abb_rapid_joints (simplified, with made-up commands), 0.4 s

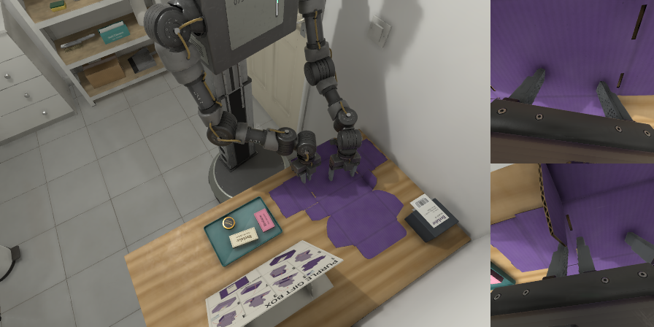R joints 16 -2 -46 74 -2 -80 57, 454 -17 789, 20 -3 -98, 16 99 0, 16. L joints 17 0 -18 62 -17 -66 7, 529 125 757, 20 -10 -98, 45 89 0, 84. Torso joints 915. Base. Camera 778 -505 1851, -44 27 -86, 61 79 -6
T_ROB_R: MoveAbsJ [15.8,-2.2,-46.2,73.7,-1.6,-79.7,56.7], v10, fine, tool0;
T_ROB_R: g_MoveTo 15.7;
T_ROB_L: MoveAbsJ [17.5,-0.5,-18.0,62.4,-16.7,-65.8,7.4], v10, fine, tool0;
T_ROB_L: g_MoveTo 84.3;
Set_torso [914.7];
Set_base [0.0,0.0,0.0];

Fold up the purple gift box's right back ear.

T_ROB_R: MoveAbsJ [16.7,-2.1,-46.0,72.4,-4.7,-78.7,59.8], v20, fine, tool0;
T_ROB_R: g_MoveTo 15.5;
T_ROB_L: MoveAbsJ [17.8,-0.4,-18.7,60.1,-16.3,-64.2,7.0], v30, fine, tool0;
T_ROB_L: g_MoveTo 84.4;
Set_base [-0.1,0.0,0.0];
